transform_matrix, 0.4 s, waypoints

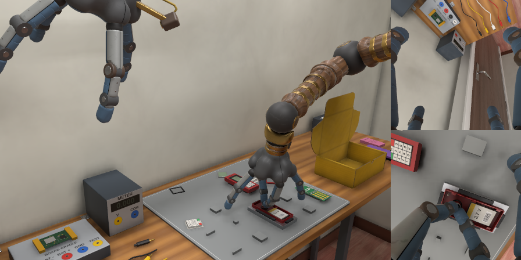R 552 -125 48, 14 -14 -98, -70 69 -20, 0, tips 0 -8 179, 115 0 177, 0 9 180, -116 0 177. L 705 409 502, 47 14 -87, -87 19 -45, 195, tips 0 110 179, 110 0 179, 0 -110 179, -110 0 179. Camera 229 787 606, 50 -80 -34, -85 -53 1
right matrix: -0.705 -0.695 0.140 0.552 -0.709 0.690 -0.143 -0.125 0.003 -0.201 -0.980 0.048; gripper: 0.000; thumb: 0.000 -0.008 0.179; index: 0.115 0.000 0.177; middle: 0.000 0.009 0.180; ring: -0.116 0.000 0.177
left matrix: -0.099 -0.874 0.475 0.705 -0.973 0.186 0.139 0.409 -0.210 -0.448 -0.869 0.502; gripper: 0.195; thumb: 0.000 0.110 0.179; index: 0.110 0.000 0.179; middle: 0.000 -0.110 0.179; ring: -0.110 0.000 0.179

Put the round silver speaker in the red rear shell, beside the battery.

right matrix: -0.706 -0.693 0.150 0.553 -0.708 0.693 -0.132 -0.125 -0.012 -0.199 -0.980 0.044; gripper: 0.001; thumb: 0.000 0.002 0.174; middle: 0.000 -0.006 0.171; ring: -0.116 0.000 0.176
left matrix: -0.096 -0.877 0.470 0.704 -0.973 0.182 0.140 0.408 -0.209 -0.444 -0.871 0.502
